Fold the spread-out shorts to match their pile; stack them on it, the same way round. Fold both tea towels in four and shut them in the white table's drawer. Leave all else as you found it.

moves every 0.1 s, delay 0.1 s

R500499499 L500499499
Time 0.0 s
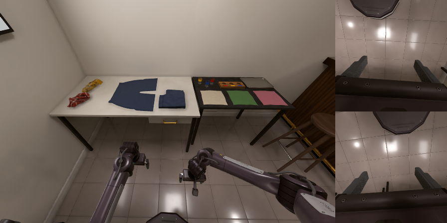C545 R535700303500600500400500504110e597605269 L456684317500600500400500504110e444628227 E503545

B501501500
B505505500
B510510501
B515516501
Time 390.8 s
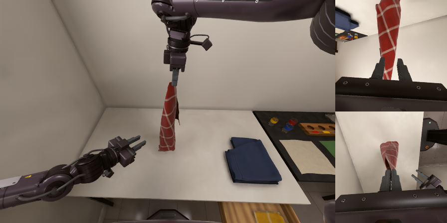C546 R507567353495600500499500400002e553499287 L472621321556540573422495562028e371557242 E500546

R502492499e483497494 L517508494507486493500e520545543
R501493498500499498500e485498495 L516507495506486493500
R502495497500499498500 L514505495505489495500
R502496498 L511503495504492497500e522536513
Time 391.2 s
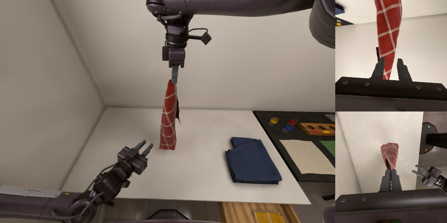C546 R506564352499600500500500400002e547497284 L479624319545529585412499547028e379575259 E500546

R502498498500500499500 L506501497503495498500
hold
hold
hold
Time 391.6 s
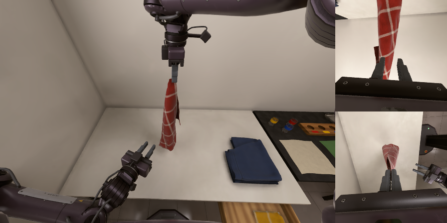C546 R506563353500600500501500400002e545497283 L481625319539524589408500540028e385585263 E500546

R501500498
hold
hold
hold
hold
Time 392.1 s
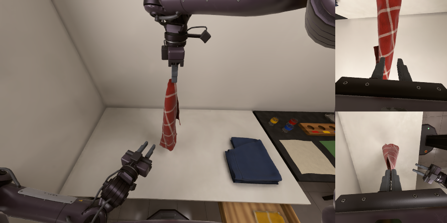C546 R506563352500600500501500400002e545497283 L481625319539524589408500540028e385585263 E500546

hold
hold
R503500498 L502500499
R504500498 L503500499
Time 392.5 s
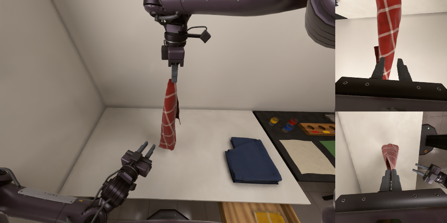C546 R506563352500600500501500400002e545497283 L481625319539524589408500540028e385585263 E500546

R504500498
hold
L502499498
hold
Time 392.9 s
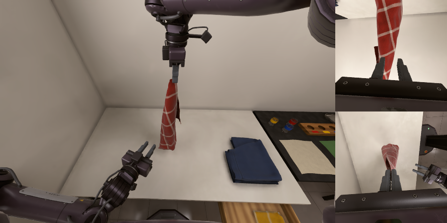C546 R507563352500600500501500400002e546497283 L481625319539524589408500540028e385586263 E500546

hold
hold
hold
hold
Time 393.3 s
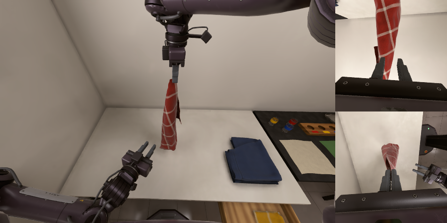C546 R507563352500600500501500400002e546497283 L482625319539524589408500540028e386586263 E500546

hold
hold
hold
hold
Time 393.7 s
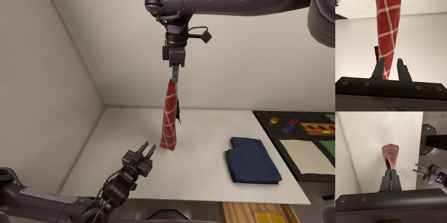C546 R507563352500600500501500400002e546497283 L482625319539524589408500540028e385586263 E500546

hold
hold
hold
hold
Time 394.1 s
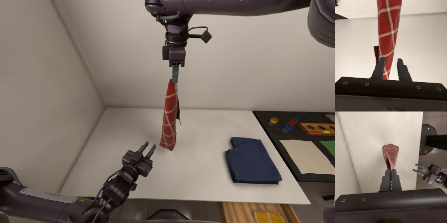C546 R507563352500600500501500400002e546497283 L482625319539524589408500540028e386586263 E500546

hold
hold
hold
hold
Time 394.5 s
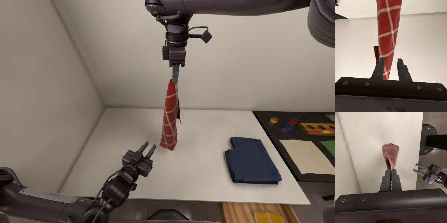C546 R507563352500600500501500400002e546497283 L482625319539524589408500540028e385586263 E500546

hold
hold
hold
hold
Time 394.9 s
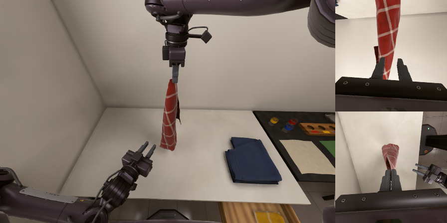C546 R507563352500600500501500400002e546497283 L482625319539524589408500540028e385586263 E500546

hold
hold
hold
hold
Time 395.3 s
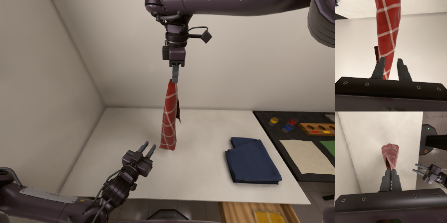C546 R507563352500600500501500400002e546497283 L482625319539524589408500540028e385586263 E500546

hold
hold
hold
R502500497500496500500 L500499498500501500500
R502500496500492500500 L499500498500503500500
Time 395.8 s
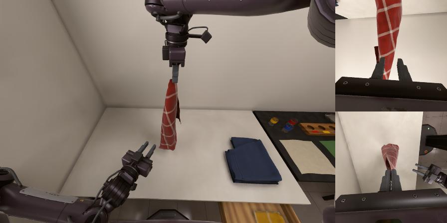C546 R507563352500600500501500400002e546497283 L482625319539524589408500540028e385586263 E500546

R502500495500488501500 L498500498500505500500
R501500494501484501500 L497500498500505500500
R502500494501482500500 L498500497500506500500
R503501494500482500500 L498501497500507501500
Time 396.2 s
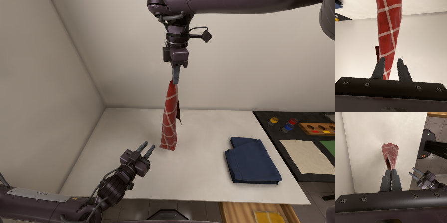C546 R507564351500600500518500402002e548496282 L480625319544524587411500545028e382581261 E500546

R502501494500483500500 L498500498500507501500
R502500494500483500500 L498500498499506500500
R502500494500483500500 L498501498500506500500
R502501494500483500500 L498501497500507500500
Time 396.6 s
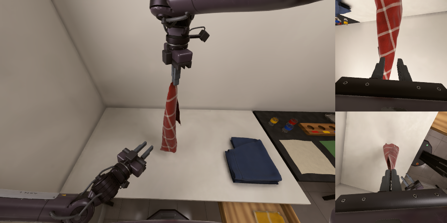C546 R508564349500600500544500410002e550494280 L479626318552525582416500554028e377574256 E500546

R502501494500483500500 L499501497500507500500
R502500495500483500500 L499500498500506501500e494491488
R503500495500483500500 L499500498500506501500
R503500494500483500500 L498500497499506500500
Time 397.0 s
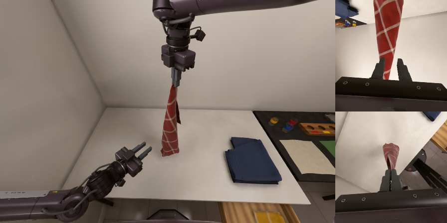C546 R508565348500600500566500425002e551492278 L478626318560525576421500562028e375569252 E500546

R502501494500483501500e503500500 L499500498500506500500
R502501495500482501500e503502503 L499501498500507500500
R503501495500482500500e502502503 L499501499500507501500
R502500495500483500500e502502503 L499500499500506501500
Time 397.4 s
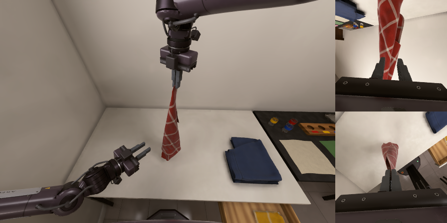C546 R508565346500600500583500445002e553491277 L477627317567525570428500569028e373565248 E500546

R502500494500483500500e502502503 L499500498500506500500
R503501494500483500500 L500500498499506500500
R502501494500483500500 L500500498500506500500
R503500495500483500500e501501501 L500500498500507500500
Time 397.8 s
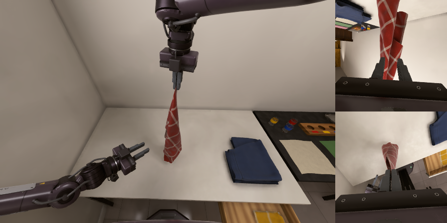C546 R509566344500600500595500469002e555491277 L476627317573526563435500576028e372563246 E500546

R503500495500483500500e502502502 L500501498500507501500
R502501495500483500500e502501502 L500500498500506501500
R502501495500483500500e502501501 L501500499500506500500
R502501494500483500500e501501500 L502501499500506500500
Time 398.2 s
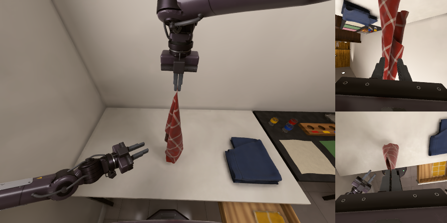C546 R509566343500600500600500494002e556491277 L476628317579527556442500582028e372561245 E500546

R502500494500483500500e502501501 L503500498500506500500
R502500495500483500500e502501502 L502500498500506501500
R503501495500483500500e502501501 L502501499500507501500
R503501495500483500500e502501501 L503500499500507500500
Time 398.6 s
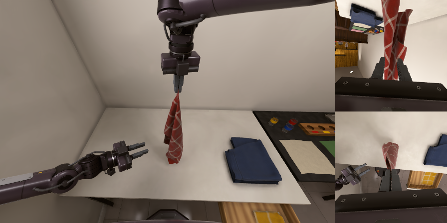C546 R510567341500600500598500520002e558491277 L476628316583527548450500587028e372561245 E500546

R502500495500482500500e502501501 L503500499500506500500
R502500494500482500500e501501500 L503500499500506501500
R502500494500483500500 L503500499500506501500
R503500495500483500500 L503500500500506500500
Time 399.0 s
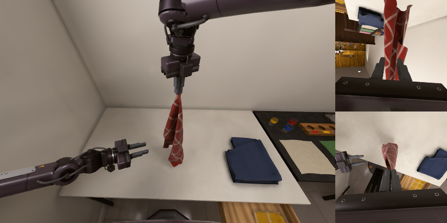C546 R510567339500600500589500546002e560491276 L477629316588528539459500591028e372561247 E500546

R503501495500483500500e502501502 L503500500500507500500
R502501494500483500500e503502503 L503501500499507501500
R502501495500483500500e503502502 L504500500500506501500
R503500495500483500500e502502502 L504500500500506500500
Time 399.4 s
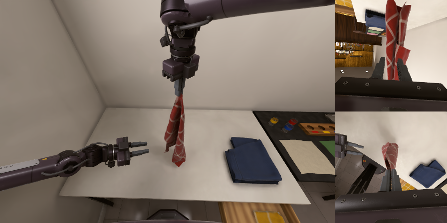C546 R510568337500600500574500567002e561490276 L478629317591528530468500595028e373561250 E500546

R502500494500483500500 L504500499500506500500
R502500494500483500500 L504500499500506500500
R502500494500483500500e502500501 L505500500500506501500
R502500495500483500500e503503504 L506500500500507501500
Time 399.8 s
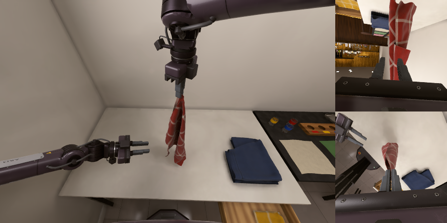C546 R511568336500600500554500584002e563490275 L479629317593528522477500597028e374562253 E500546

R503501495500483500500 L506501501500507500500
R503501495500483500500 L506501501500506500500
R503500495500482500500 L506500500500506501500
R502500494500482500500e502502503 L506500500500506501500
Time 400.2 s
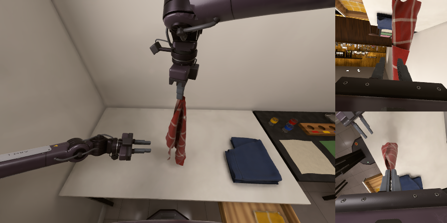C546 R511569334500600500530500595002e564490275 L481630318595529512487500599028e376562258 E500546

R502501494500483501500 L507500500500506500500
R503501495500483501500 L507500501500506500500
R503500495500483500500e499501500 L507501501500506501500
R502500494500483500500e500503503 L507500501501506501500
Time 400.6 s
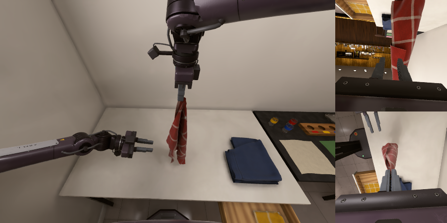C546 R512569333500600500503500600002e566490274 L483630319596529503496500600028e378563264 E500546

R502501494500483500500e500501502 L507500500501507500500
R502501495500483500500e499499500 L506500500500507500500
R502501495500483500500e500501502 L507501501500506500500
R503501494500483500500e502503504 L507501501500506501500
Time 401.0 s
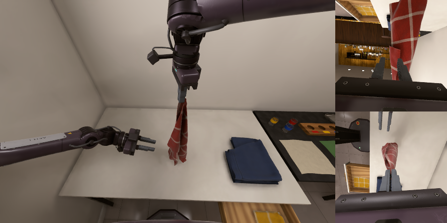C546 R512570331500600500477500597002e567490274 L486631320595530494506500600028e381563269 E500546

R503500494500483500500e501501502 L508500501500506501500
R502500495500483500500 L508500501500506500500
R502500495500483500500 L507501501500506500500
R502501494500483500500 L507500501500506501500
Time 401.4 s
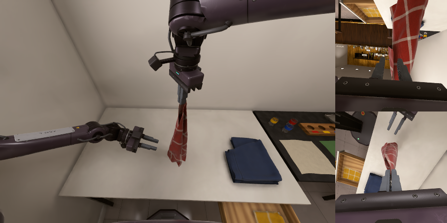C546 R513570329500600500453500588002e569490273 L489631321594530485516500599028e384564275 E500546

R502500494500483500500 L508500501500506501500
R502500495500483500500 L508500501500506500500
R503501496500486500500 L507500501500505500500
R502500496500490500500 L505500500501504501500
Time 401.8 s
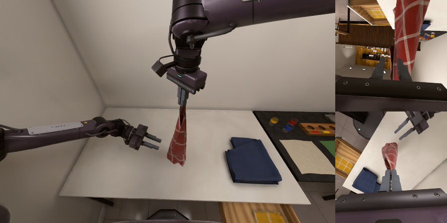C546 R513571327500600500431500573002e569488271 L491632322592530476525500597028e389564281 E500546

L503500499
L502499499
hold
hold
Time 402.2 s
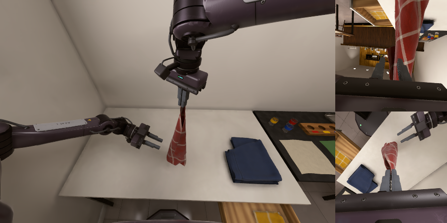C546 R513571327500600500425500566002e569488270 L493632322591531473528500596028e391563283 E500546

hold
hold
hold
hold
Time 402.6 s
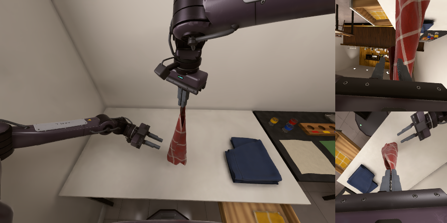C546 R513571327500600500425500566002e569488271 L493632322591531473528500596028e391563283 E500546

hold
hold
hold
hold
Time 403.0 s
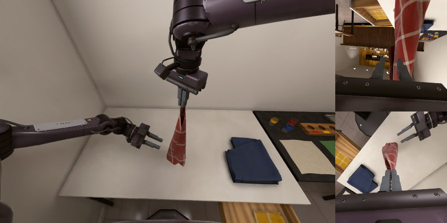C546 R513571327500600500425500566002e569488271 L493632322591531473528500596028e391563283 E500546

hold
hold
hold
hold
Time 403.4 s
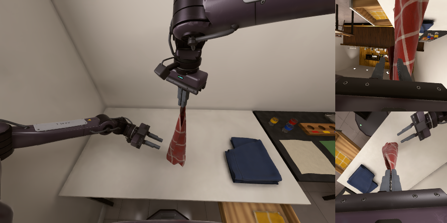C546 R513571327500600500425500566002e569488271 L493632322591531473528500596028e391563283 E500546

hold
hold
hold
hold
hold
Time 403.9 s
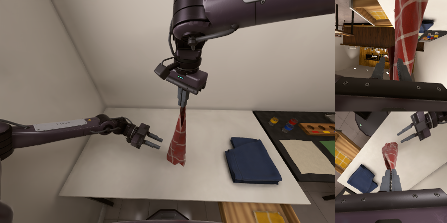C546 R513571327500600500425500566002e569488271 L493632322591531473528500596028e391563283 E500546

hold
hold
hold
hold
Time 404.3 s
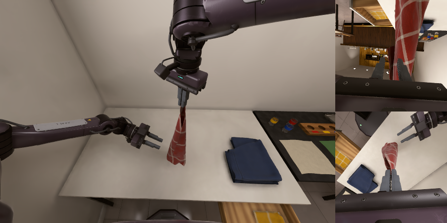C546 R513571327500600500425500566002e569488271 L493632322591531473528500596028e391563283 E500546

hold
hold
hold
L503500496500500500495
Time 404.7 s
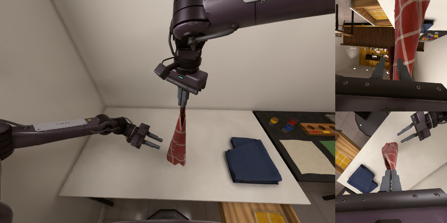C546 R513571327500600500425500566002e569488271 L493632322591531473528500596028e391563283 E500546

L506502494
L509503491
L512504489
L513505489
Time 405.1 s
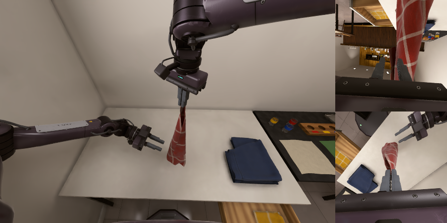C546 R513571327500600500425500566002e569488271 L495633320591531473528500596024e391564283 E500546

L514504490
L514504492
L514504492
L514504493500500500500e508503507
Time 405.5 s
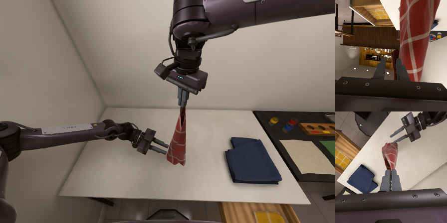C546 R513571327500600500425500566002e569488271 L501635316591531473528500596023e392566284 E500546

L515504493
L515504494
L515505494
L515505495
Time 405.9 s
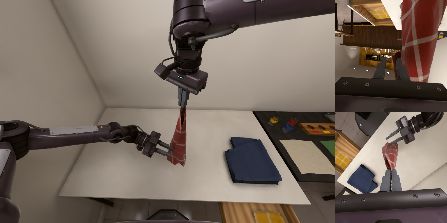C546 R513571327500600500425500566002e569488271 L507637314591531473528500596023e395568286 E500546

L515504496
L513503497
L509502497
L505500497
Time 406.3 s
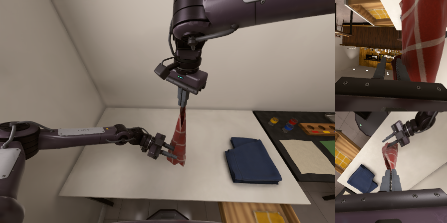C546 R513571327500600500425500566002e569488271 L513639313591531473528500596023e399571288 E500546

hold
hold
L500500499
hold
hold
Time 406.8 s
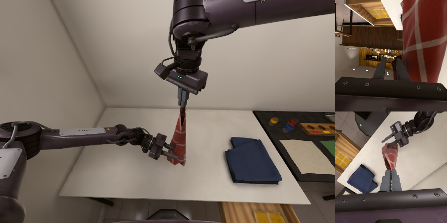C546 R513571327500600500425500566002e569488271 L513640313591531473528500596023e399571289 E500546

hold
L502499500500500500495
hold
hold
L501500499
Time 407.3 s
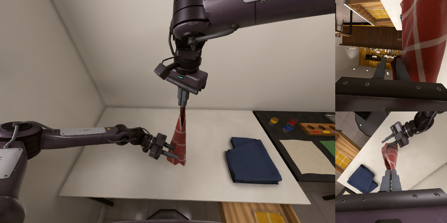C546 R513571327500600500425500566002e569488271 L514639313591531473528500596023e399571289 E500546

hold
L501499499500500500495
hold
L500499499500500500496
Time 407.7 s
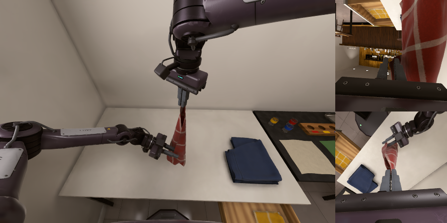C546 R513571327500600500425500566002e569488271 L514640313591531473528500596013e400571289 E500546

hold
L501500499500500500497
hold
L501499498500500500497
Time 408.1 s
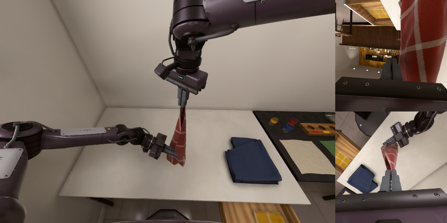C546 R513571327500600500425500566002e569488271 L514640313591531473528500596002e400571289 E500546

hold
hold
L500500499501500500505
hold
hold
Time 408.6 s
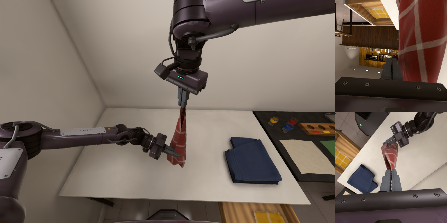C546 R513571327500600500425500566002e569488271 L514640313591531473528500596002e399572289 E500546

hold
hold
hold
hold
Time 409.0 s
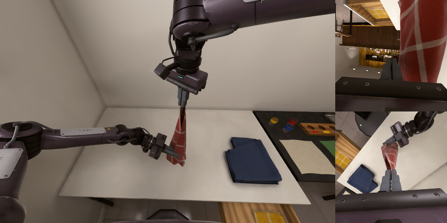C546 R513571327500600500425500566002e569488271 L514640313591531473528500596002e399571289 E500546

hold
hold
hold
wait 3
R501500499500503500500 L498499499500500501500
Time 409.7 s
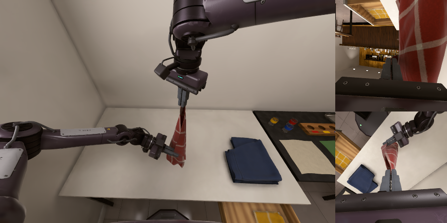C546 R513571327500600500425500566002e569488271 L514640313591531473528500596002e399571289 E500546

R501500499500507500500 L495498499
R501499499500512500500 L492498500500499502500
R501499498500516501500 L489498499500498502500
R502499498501517500500 L488498499501498502500
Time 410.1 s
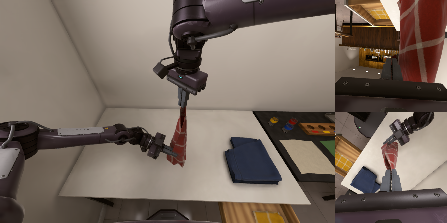C546 R513571327500600500433501574002e569488271 L511639313591532474528500596002e398570288 E500546

R503500499500517500500 L488497500501499502500
R502500499500518500500 L489497500500499502500
R502499499500518500500 L489497500500499502500
R502499499500517500500 L489497500501499502500
